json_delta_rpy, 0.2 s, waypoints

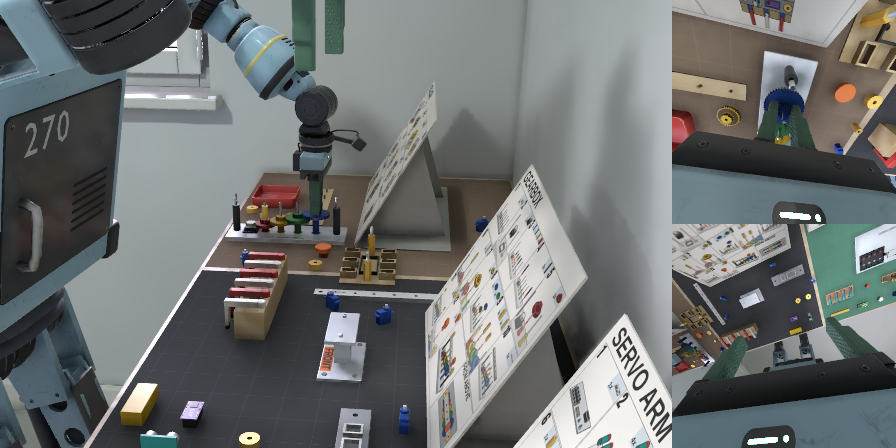R 430 -42 478, 0 0 -100, 0 -100 0, 110. L 248 603 69, -1 0 -100, 10 -100 0, 18. Base. Camera 650 -871 600, -22 91 -35, 97 24 0

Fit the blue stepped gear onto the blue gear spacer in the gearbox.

{"right": {"position": {"x": -0.5, "y": 0.5, "z": -0.8}, "rotation": {"roll": 0.0, "pitch": -0.1, "yaw": 0.0}}, "left": {"position": {"x": 0.0, "y": -0.3, "z": -3.3}, "rotation": {"roll": 0.1, "pitch": 0.0, "yaw": 0.0}, "grip": 0.29}, "base": {"forward": -0.3, "left": -0.2, "turn_left": 0.0}}
